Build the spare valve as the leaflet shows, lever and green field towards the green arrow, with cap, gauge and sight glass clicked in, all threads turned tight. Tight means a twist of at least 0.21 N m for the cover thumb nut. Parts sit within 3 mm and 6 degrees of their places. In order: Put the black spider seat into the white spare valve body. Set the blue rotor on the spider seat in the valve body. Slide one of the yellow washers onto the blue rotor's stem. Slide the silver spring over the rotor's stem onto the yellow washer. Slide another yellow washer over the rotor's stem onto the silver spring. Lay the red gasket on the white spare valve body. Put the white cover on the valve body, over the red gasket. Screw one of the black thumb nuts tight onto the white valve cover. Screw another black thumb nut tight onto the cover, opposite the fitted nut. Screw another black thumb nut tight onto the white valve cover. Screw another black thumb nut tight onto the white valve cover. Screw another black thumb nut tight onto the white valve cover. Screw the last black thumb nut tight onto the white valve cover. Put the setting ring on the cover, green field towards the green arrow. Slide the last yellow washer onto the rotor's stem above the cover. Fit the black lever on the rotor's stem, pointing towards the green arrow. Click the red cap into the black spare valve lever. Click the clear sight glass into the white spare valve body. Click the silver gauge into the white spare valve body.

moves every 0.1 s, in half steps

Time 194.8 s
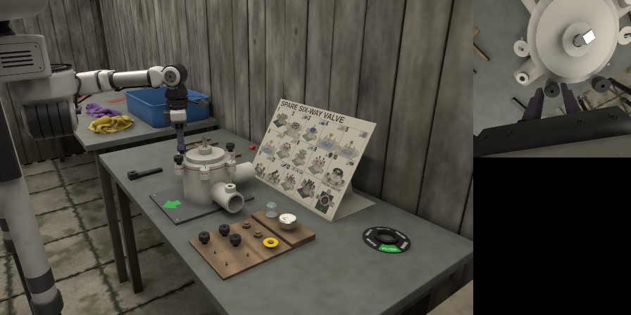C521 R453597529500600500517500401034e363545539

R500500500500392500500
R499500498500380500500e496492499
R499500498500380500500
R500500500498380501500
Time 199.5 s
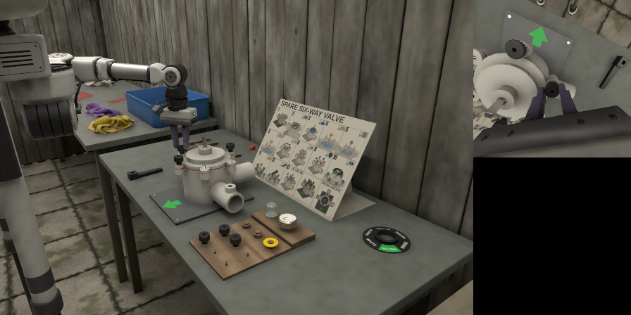C521 R453597529500600500408500538027e363532538

R500500500500618500500e495524504
R500500500500620500500
R500500500499620498500
R500500500499618498500
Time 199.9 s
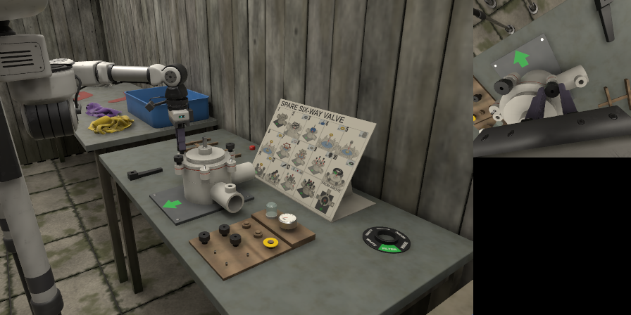C521 R453597529500600500476500597027e363536538

R500500500500618500500
R500500500500620500500
R500500500500620500500
R500500500500618500500
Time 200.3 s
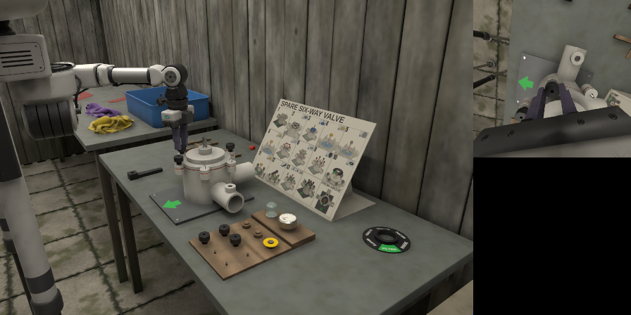C521 R453597529500600500547500588027e363539539

R500500500499618498500
R500500500499620498500
R500500500500620500500
R500500500502620499500
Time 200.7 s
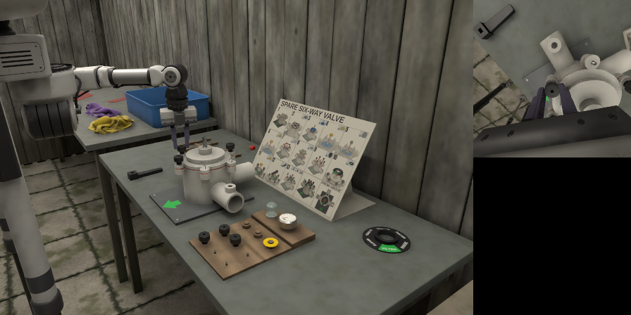C521 R453597529500600500599500516027e363541539

R500500500502620499500
R500500500500622500500e496516501
R499500498500614500500
R499500498500576500500
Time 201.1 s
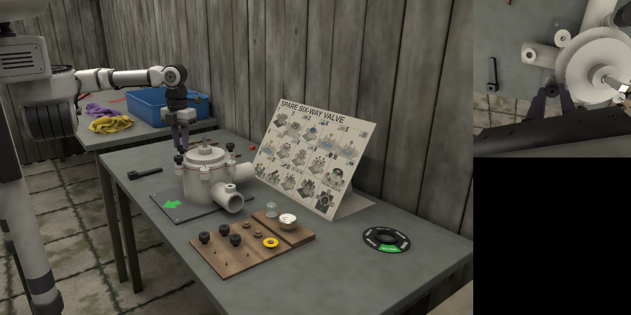C521 R453597529500600500581500441026e363544539

R500500500500534500500
hold
R500500500
R500500500500504500510
R500500500500504500508
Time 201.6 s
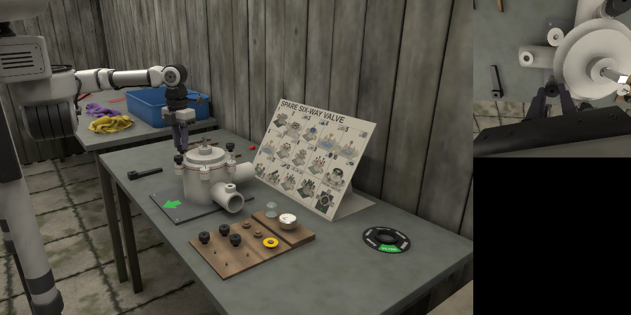C521 R453597529500600500577500436026e363544539

hold
hold
hold
hold
hold
